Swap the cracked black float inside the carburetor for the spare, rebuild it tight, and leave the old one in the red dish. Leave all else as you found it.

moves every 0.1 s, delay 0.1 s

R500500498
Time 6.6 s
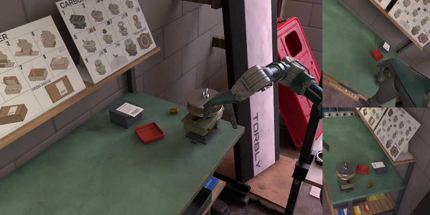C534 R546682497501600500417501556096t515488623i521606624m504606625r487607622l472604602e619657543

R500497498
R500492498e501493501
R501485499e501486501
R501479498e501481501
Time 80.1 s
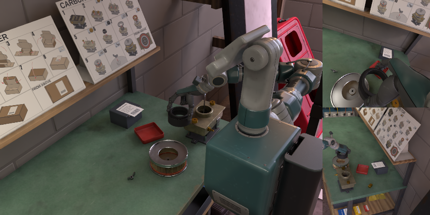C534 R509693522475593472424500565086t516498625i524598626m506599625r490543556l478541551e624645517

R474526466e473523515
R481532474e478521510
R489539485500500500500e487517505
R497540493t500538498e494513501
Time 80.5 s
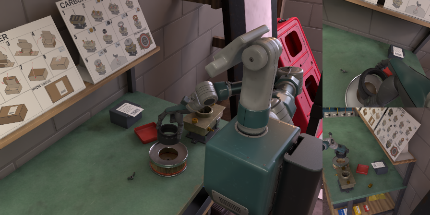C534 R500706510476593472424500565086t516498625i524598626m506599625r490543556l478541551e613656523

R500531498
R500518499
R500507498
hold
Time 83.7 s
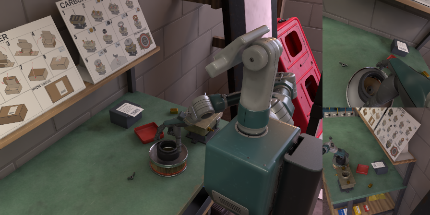C534 R499717508478594474425501566096t515488623i524606624m506606625r490540565l478539559e608662524

hold
hold
hold
R500488499t500505501i499491501m500494500
R501477500500503499500t500511501i499485501m500489500
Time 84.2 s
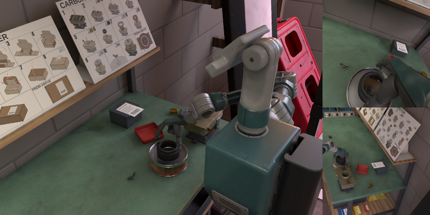C534 R499716508479594474425501566096t515488623i524606624m506606625r490540566l478539559e608662524

R507476506500514497500t500511501i500486501m500488500
R513483512499526495500t500512500i500488500m500488500
R517489517498533493500t500512500i500488500m500488500
R518495519498537493500t500512500i500489500m500488500e487502505
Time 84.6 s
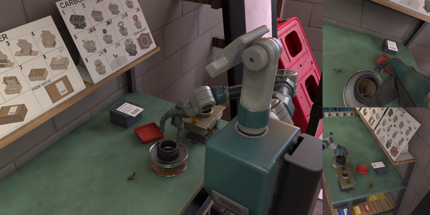C534 R502707512478595478440504580075t515501624i524589626m506593625r490540566l478539559e608660525

R518497520499539493500t500512500i500489500m500488500
R518498519499539492500t500511500i500495500m500489500
R518498519498539492500t500508500i500495500m500495500
R518498519498538492500t500503500m500496500
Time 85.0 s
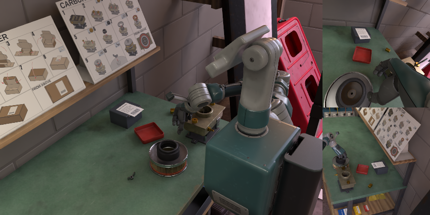C534 R510705521478597489492510599046t515516624i523576625m506577625r490540566l478539559e601662527

R516498517499534492500t500499500i500499500m500499500
R513498514499529493500t501508499i500495499m500494499r500500499l501500499e484493506
R512498513499527494500t500501500i501500500m500499500r500501500l501500500e487473508
R513498515499529494500t501509498i500496499m500496499r500500499l500500499e490460509
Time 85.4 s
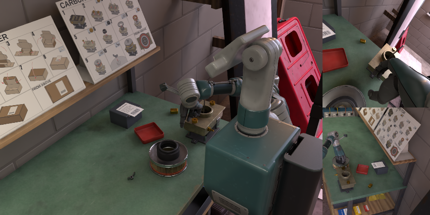C534 R517705530485599496542510590038t515520624i524573625m506573625r490540566l479539559e592663529

R514498516499530494500t500497500i500502500m500502500r500500501l500500501e490460507
R515497517499532494500e488464504
R516496519498535493500m500503501
R514501516499530494500
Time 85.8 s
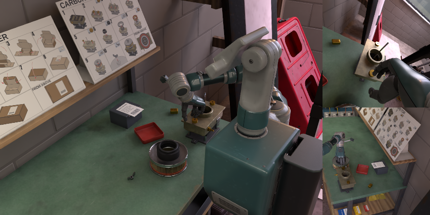C534 R523704537493600500578505562035t515522624i524572625m506572625r490540566l479539560e587647532

R509508510499520496500
R505507504500510498500
R502504500
hold
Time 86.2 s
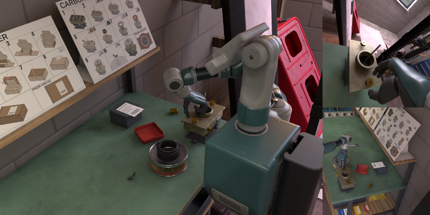C534 R528706543500600500594500533038t515520624i524573625m506574625r490540566l479539560e583644533

R500499498500500500500
hold
R500501499
R502505500
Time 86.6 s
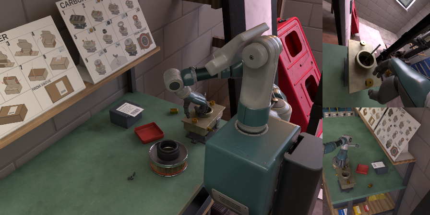C534 R528706543500600500595500533038t515520624i524573625m506574625r490540566l479539560e583644533

R502509500
R502510500
R501511500
R500512499
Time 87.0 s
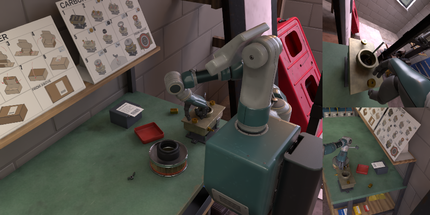C534 R529710544500600500595500533038t515520624i524573625m506574625r490540566l479539560e584645533

R500508498
R500503498
hold
hold
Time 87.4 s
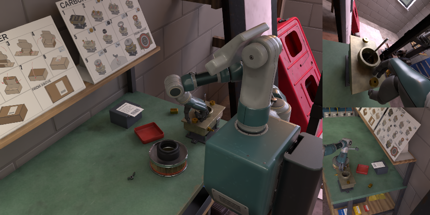C534 R529713544500600500595500533038t515520624i524573625m506574625r490540566l479539560e583647533

Rm500499500
Rt500505500i500496500m500495500
Rm500495500
Ri500496500m500495500
Rt500503500i500496500m500495500
Rt500503500i500496500m500495500
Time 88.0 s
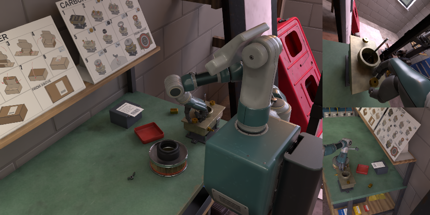C534 R529713544500600500595500533029t515525624i524569625m506569625r490540566l479539560e583647533

Rt500503500i500496500m500495500
Rt500504500i500496500m500495500
Ri500496500m500495500
Rt500499500i500496500m500499499
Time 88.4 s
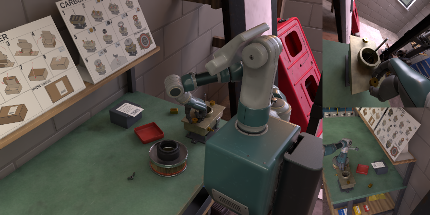C534 R529713544500600500595500533020t515528624i524564625m506562626r490540566l479539560e583647533

Rt500505499i499499500m500497499r500500499l500500499
Rt501513496i499496498m500494497r500500497l500500497
Rt501518495i499494498m499492497
R500499499500493500500m499492496r500500497l501500497
R500499499500481500500i499492497m499491496r500500497l501501498
R501499499501467500500t502516495i499491497r500500497l501501498
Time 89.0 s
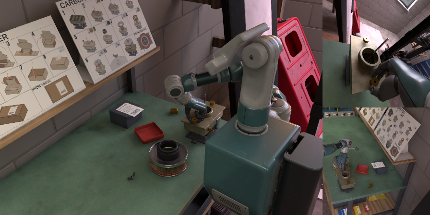C534 R528713544500600500593500536017t515530624i524563625m506562625r490540563l479539557e584647533

R500499500501454500500r500500497l500500498
R500499500501446500500t502517495m500491497r500500497l500500498e537495492
R500499499501444500500t502519494l500500498
R500499499502444500500r500501497l500501498
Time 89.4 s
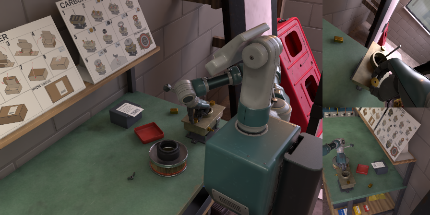C534 R529714544500600499553501585017t515530624i524562625m505560625r490540560l479540554e595645531

R500499499502444500500t501519494m500491496l500501498
R500499499501445499500
R500499499501447499500i498491497r499501499l500501499
R500499499501451500500
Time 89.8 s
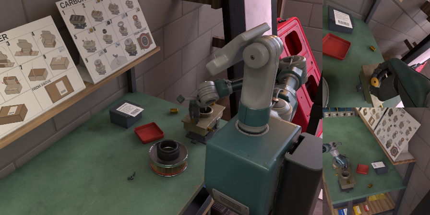C534 R529714543501600500473501596017t516530624i524563625m506560625r490541557l478541552e616646522

R500499498500458501500
R500499498500463501500r500502499
R500499498500464500500
R500499498500465500500
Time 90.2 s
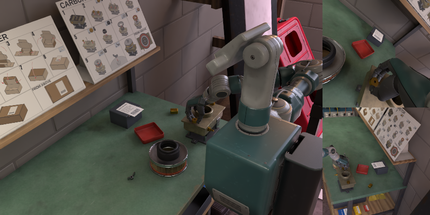C534 R528714543501600500419500559017t516530624i523563625m506560625r490542556l478542551e627646515

R500499498500466501500
R500499498500466500500
R500499498501464500500
R500499498501462500500
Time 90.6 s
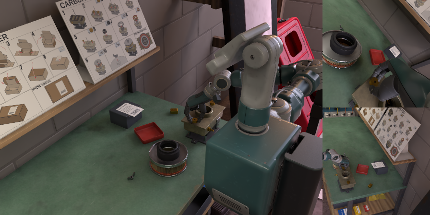C534 R528714543500600500401500512017t516530624i523563625m506560625r490543556l478542551e627645515

R500499498500460500500
R500499497500453499500t499518494
R500499497500447499500
R500499497500444499500
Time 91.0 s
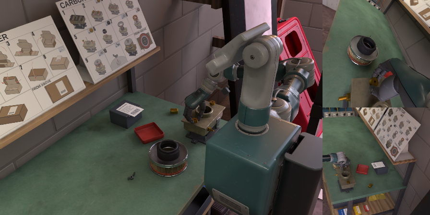C534 R528713543500600500413500452017t515530624i523563625m506561625r490543556l478542551e618646521

R500499497501443500500
R500499498501443500500
R500499498501444499500
R500499498501444499500
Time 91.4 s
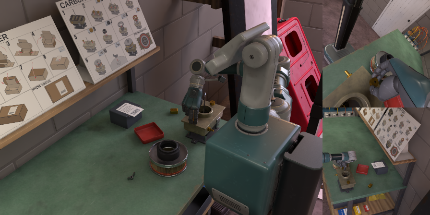C534 R528713543499600500478500402017t515530624i523563625m506561625r490543556l478542551e599648529

R501498498501449499500
R501498498501469499500
R500499498501489499500e488480503
hold
